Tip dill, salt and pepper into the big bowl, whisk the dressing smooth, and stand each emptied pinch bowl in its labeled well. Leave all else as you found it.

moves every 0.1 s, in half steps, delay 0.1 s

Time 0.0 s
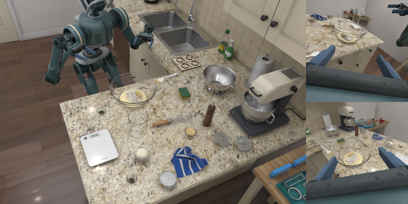C545 R416729577592526471477479405110e341785589 L492762666474520405403496525110e474811751

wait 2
B499498501
B499496502
B498493502
B498491503
B497490504
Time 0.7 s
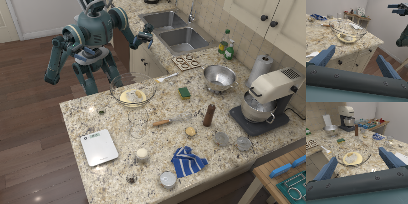C545 R415729575592526472477479405110e339785587 L490762666475520405403496525110e471811750

B497488504
B496486505
B496484506
B495482507
B495480507
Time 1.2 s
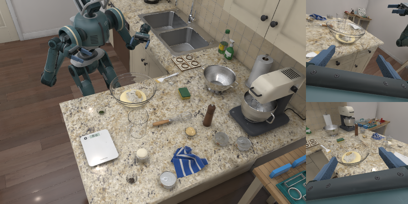C545 R411729571593526474479479404110e335785582 L483762663477520405403496523110e463811747

B494478507
B494476508
B493474509
B493473510
B493472510
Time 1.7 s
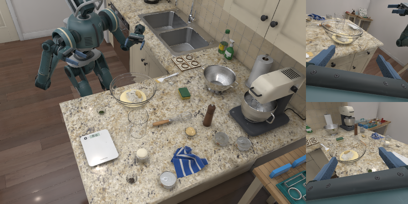C545 R403729564594526477482479404110e327785572 L473762658480520404402496520110e450811742

B492470511
B492469511
B491468512
B491466512
B491465513
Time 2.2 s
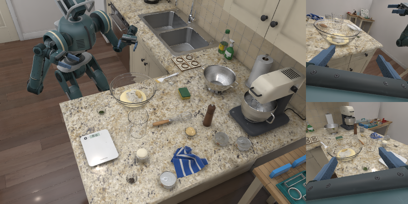C545 R396729556595526481486479403110e320785562 L462762652483520403401496516110e437811736

B491464513
B491463513
B490462513
B490461514
B490460514
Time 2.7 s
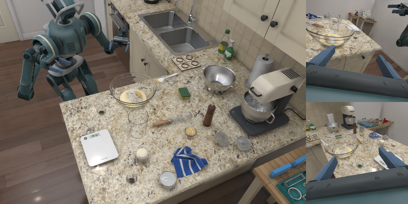C545 R386729544595526485491479403110e310785547 L447762644488520403401496511110e419811726

B490460514
B489460514
B489459515
B489459515
B490459515
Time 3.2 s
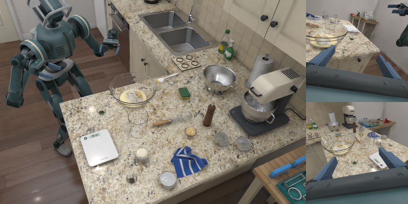C545 R375729531596526490496479402110e299785530 L431762634494520402400496506110e398811715

B490459515
B490459515
B489459514
B489459514
B489460514
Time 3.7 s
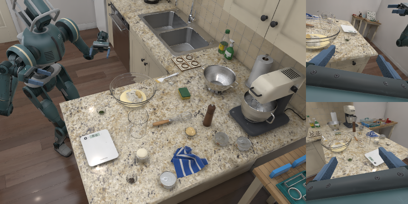C545 R366729517596526496501479402110e290785512 L416762623499520402400496500110e379811702

B490460515
B490461514
B490461514
B490462513
B491463513
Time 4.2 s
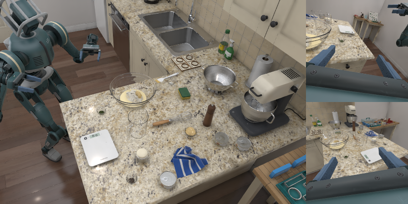C545 R357729503597526501507479402110e282785494 L401762612504520402400496495110e360811688

B491464513
B491465513
B491466512
B491468512
B492469511
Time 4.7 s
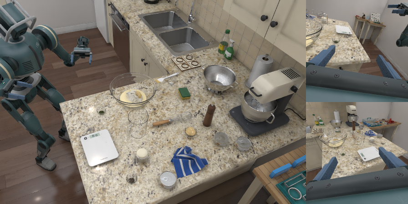C545 R350729490596526506512479403110e274785475 L388762600509520402401496490110e341811673

B492470511
B493472510
B493473509
B494475509
B494477509
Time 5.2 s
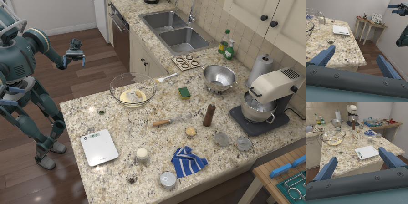C545 R345729480596526509515479403110e271785464 L380762592513520403401496486110e332811664

B494479508
B494480507
B495482506
B496484506
B496486505
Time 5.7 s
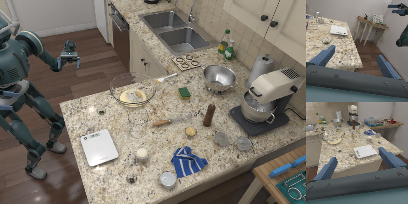C545 R341729472596526512518479404110e267785452 L373762585515520403401496483110e322811655

B497487504
B497489503
B498492503
B498494503
hold
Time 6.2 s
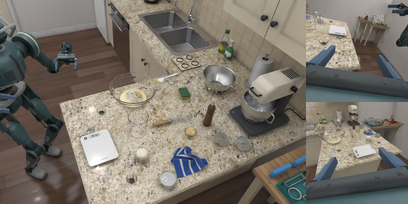C545 R340729468596526513519479404110e266785448 L370762581517520403402496482110e318811651

B500498500
B501498501
B502495504
B504490507
B506485510
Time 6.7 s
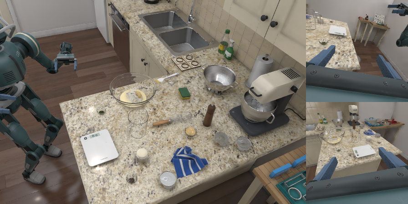C545 R341729467595526514520479404110e267785445 L370762580518520404402496481110e317811649

B507481513
B509477516
B511473518
B512470520
B513467522
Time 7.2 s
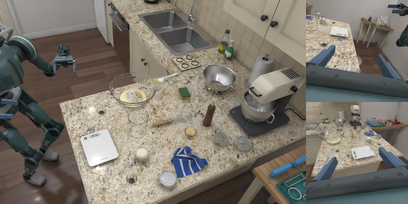C545 R349729457594526520526479406110e276785431 L370762572524520405403496475110e313811637

B514465524
B515464526
B515463526
B515463526
B515463526
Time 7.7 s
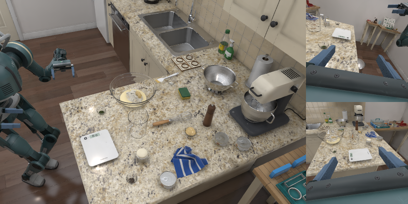C545 R360729446592526528534479408110e288785415 L372762562532520407406496467110e310811624

B515464525
B514465524
B513467522
B512470521
B511473519
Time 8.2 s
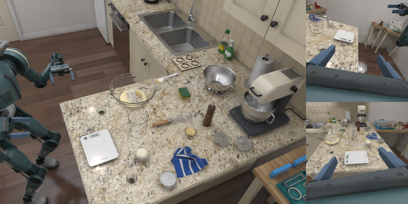C545 R374729433589526537543479412110e308785394 L375762550541520411409496458110e307811604

B510476517
B508480514
B506485510
B504489507
B502494504
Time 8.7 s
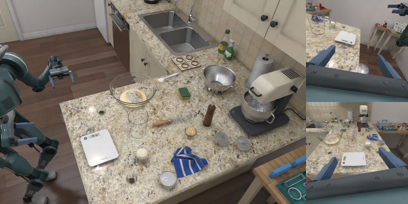C545 R382729427587526541547479414110e317785386 L377762544545520413412496454110e306811595

hold
B500499501
B501499501
B502497502
B502496502
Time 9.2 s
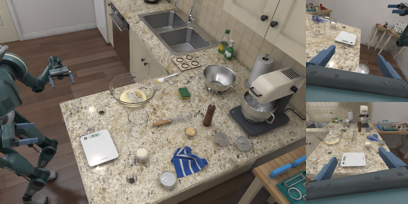C545 R382729427587526542547479414110e318785385 L377762544545520413412496453110e306811594

B502495503
B502495504
B502494505
B502493505
B503492505
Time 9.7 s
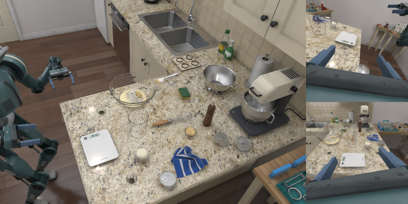C545 R385729426586526543549479415110e321785382 L377762542547520414413496452110e306811591

B503491505
B504491506
B504491507
B504491507
B503490507
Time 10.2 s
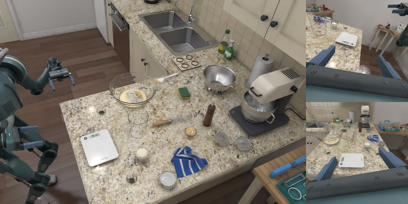C545 R388729423586526545550479416110e325785379 L378762540548520415414496450110e306811588

B504490507
B504490507
B504490506
B504490506
B504490507
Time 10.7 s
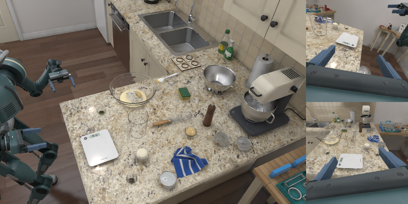C545 R393729420584526547553479418110e331785374 L380762536551520416415496448110e306811582

B503491507
B503491506
B503491506
B503492506
B503493505
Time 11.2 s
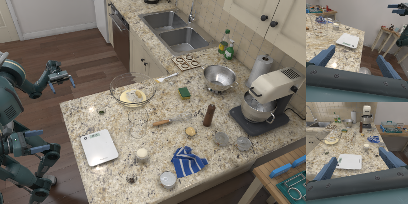C545 R397729418583526549555479419110e336785370 L381762534553520417416496446110e306811577

B503494504
B502494504
B502495503
B502496503
B501497502
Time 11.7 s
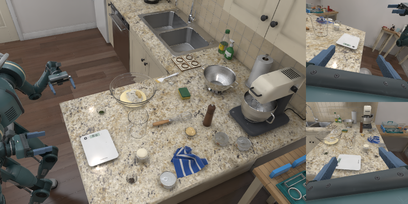C545 R399729417583526550556479420110e339785368 L382762532554520418417496445110e306811575

hold
B500499501
hold
hold
B501499500
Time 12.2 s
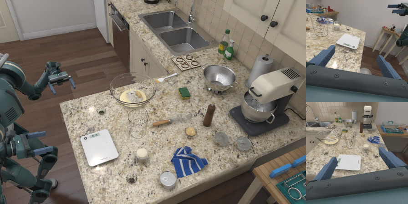C545 R400729416582526551556479420110e340785368 L382762532554520418417496444110e306811574

hold
B501498501
B501497502
B501497502
B501497502
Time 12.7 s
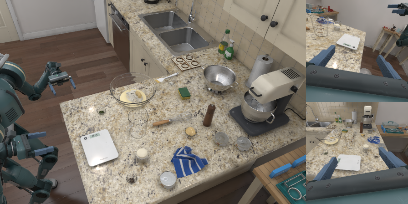C545 R400729416582526551556479420110e341785367 L382762531554520418417496444110e306811574

B501497502
B501496503
B502496503
B502496503
B502496503
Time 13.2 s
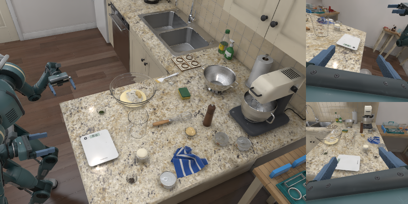C545 R402729415582526552557479421110e343785366 L383762530555520419418496443110e306811572

B502495503
B502495503
B502495504
B502495504
B502495504
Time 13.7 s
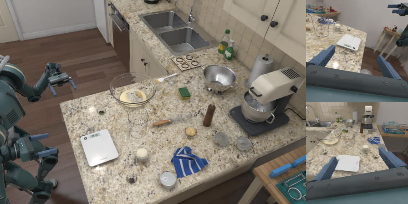C545 R404729414581526553558479421110e346785364 L383762529556520420419496442110e307811570

B500501499
hold
hold
hold
hold
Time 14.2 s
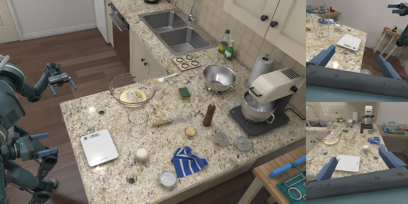C545 R404729414581526553558479421110e346785364 L383762529556520420419496442110e307811569

hold
hold
hold
hold
hold
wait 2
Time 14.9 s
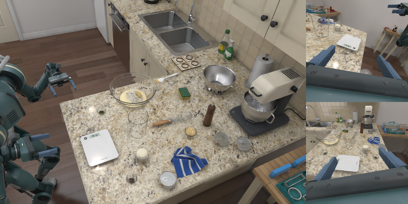C545 R404729414581526553558479421110e346785364 L383762529556520420419496442110e307811569

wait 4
B499502499
B498504497
B498505496
B499504497
R506504499499502502472 L503502500502498501472 B500499501
R526516499501506506500 L516508499502492507500
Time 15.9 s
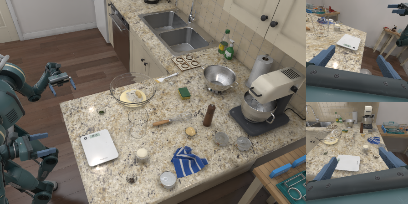C545 R403729415581526552557479421109e344785365 L383762530556520419418496443109e306811571

R550532497502514511500 L530514497506484515500
R576548499503522520500 L546524499510476523500
R592560501501526526500 L558530503514468528500
R601566498502530527500e524466488 L564536501518462533500e562476524
R604568495502532527500e540468500 L567536500518460536500
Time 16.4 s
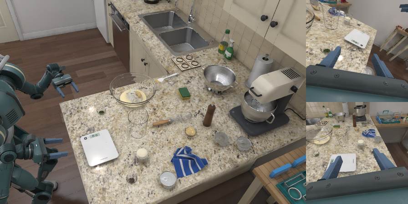C545 R418739415583537541548487413082e345781362 L392767530564535432431489429082e312808575

R604568495501532528500e556474515 L566536502518458536500
R601568495501532528500e569486531 L564536505518458536500
R600568497503532530500e576496549 L562536504518460536500
R600568497503532530500 L562536501518460536500e590444502
R600568500501532528500 L560534500518458536500e588424516
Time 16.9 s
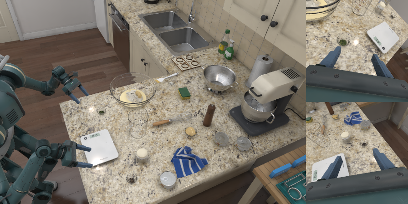C545 R445758414579559518524498403082e360776368 L410777530566567466467485407082e335799576

R597566500501532528500 L558534503518458536500e584420510
R597566500502532527500 L555532503517462535500e576426495
R596566502502532527500 L548528503513468530500e564436485
R592562504502528527500e563452569 L534520501509476522500e546450489
R584554505502526524500e559432559 L523514500506484515500e529464491
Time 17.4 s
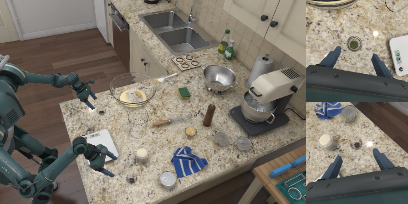C545 R472777414563578498495501400082e380772387 L425785530548588499506496400082e356780576

R567542500502522517500e545434553 L512506501e515480496
R550530500502516511500e534448548 Le504492501
R527516500501508506500e522468531
L498500499500500500500
hold
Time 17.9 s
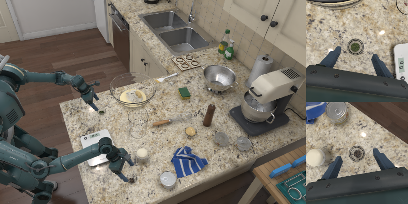C545 R487787414549587489478500402082e390758400 L428787530542591505513500401082e360775575

hold
R505524504500500500494 L512522504500500500494e496494512
R511550506 L521544508e493484522
R514564505 L523556510e490488523
R512560504 L518554506
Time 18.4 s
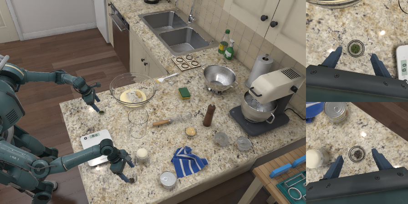C545 R489794415549587489478500402076e391761402 L431793531541591506513500401076e359773578

R509548502 L512544504
R506534499 L507532500
R504522498 L504520501
R504514498500500500460 L503512500500500500460
R503506500500500500460 L502506501500500500460
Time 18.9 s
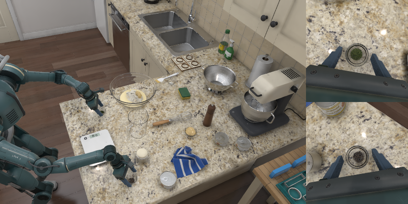C545 R491804415549586489478500402076e391763405 L433802532541591506513500401076e358775578

R502502501500500500460 L500504500500500500460
R500500500500500500460 L500502500500500500460
R500500500500500500490 L500502500500500500460
R500500500500500500490 L500502500500500500490
R500500500500500500490 L500502500500500500490
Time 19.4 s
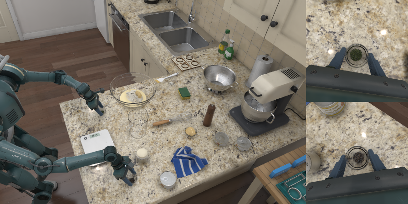C545 R491805415549587489478500403058e391762405 L433803532542591506513500401057e358775578

L500502500500500500490
hold
hold
R500474500 L500476500
R494448501 L500450497499498502500
R469428502500498500500 L499438492496486505500
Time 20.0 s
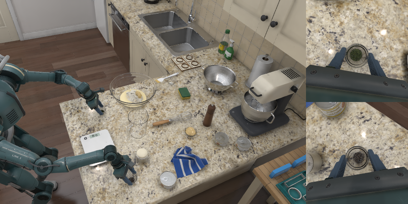C545 R491800415549586489478500402058e391761404 L434798532541591505514500401057e359773578

R438424499500496500500 L498444486492472511500e532466477
R415428497502494501500 L497452480488462513500e537452477
R402436497502492501500 L496460475486458515500e534444481
R394440498 L496464472486456515500e532446477
R391442499499494502500e460496433 L495462469486458515500e531444475
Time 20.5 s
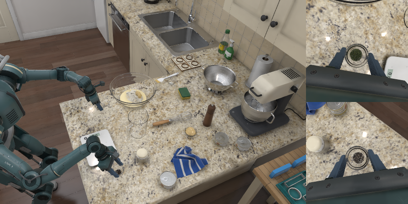C545 R469781415550586492483501402058e382764385 L433786526528596507546493412057e368761572

R391444499500494503500 L496462465485458516500e528444473
R394444498500494503500e463480443 L497460463485458516500e525444469
R394444498499494502500e459458435 L499460462488458516500e521442468
R391444499e456442435 L497460460488456516500e520444470
R394444498502496501500e454436441 L497458460486456515500e516446472
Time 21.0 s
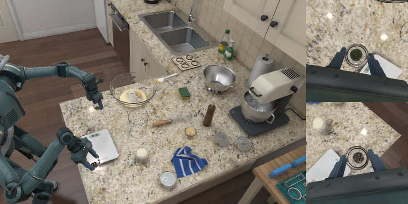C545 R440765414551586493488499401058e371756368 L432775516511599503578493438057e375746564

R400446498502494501500e451434446 L497458460486458515500e511444471
R418456499e460446460 L497460463486460515500e506448475
R441468499500498503500e472470477 L498462466488462513500e502450477
R470482500500498503500 L499470474490470510500e504462481
L500480480492480507500e504476485
